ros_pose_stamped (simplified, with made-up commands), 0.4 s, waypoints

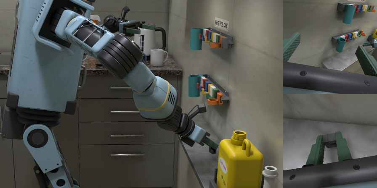R 473 -440 50, 81 11 -58, 14 -99 0, 23. L 456 264 370, 59 -80 -7, -80 -59 -9, 110. Base. Camera -166 -1626 572, 30 92 -25, 95 -30 2
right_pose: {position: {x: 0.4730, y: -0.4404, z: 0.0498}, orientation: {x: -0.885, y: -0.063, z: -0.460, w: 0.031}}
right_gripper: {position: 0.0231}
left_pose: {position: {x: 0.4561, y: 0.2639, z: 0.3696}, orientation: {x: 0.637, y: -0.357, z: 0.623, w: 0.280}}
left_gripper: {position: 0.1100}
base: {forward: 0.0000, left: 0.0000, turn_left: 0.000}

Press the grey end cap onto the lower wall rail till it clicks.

right_pose: {position: {x: 0.4422, y: -0.4330, z: 0.0505}, orientation: {x: -0.873, y: -0.160, z: -0.453, w: 0.084}}
right_gripper: {position: 0.0000}
left_pose: {position: {x: 0.4562, y: 0.2639, z: 0.3697}, orientation: {x: 0.637, y: -0.358, z: 0.622, w: 0.280}}
base: {forward: 0.0001, left: 0.0002, turn_left: 0.000}
